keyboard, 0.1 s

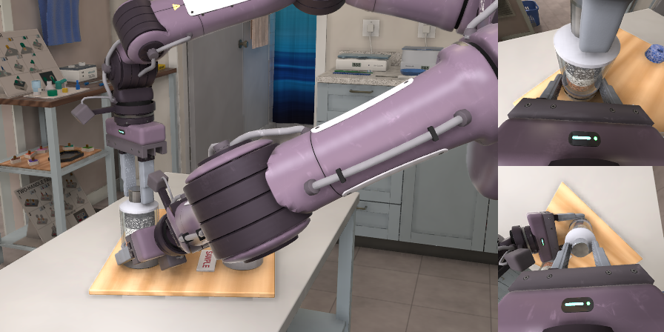R -185 329 982, 0 100 0, -67 0 74, 42. L -183 436 978, -52 52 67, 79 0 61, 69. Base. Camera 463, 0 28 96, 100 0 0

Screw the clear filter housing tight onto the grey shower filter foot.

R> x8 L> x8
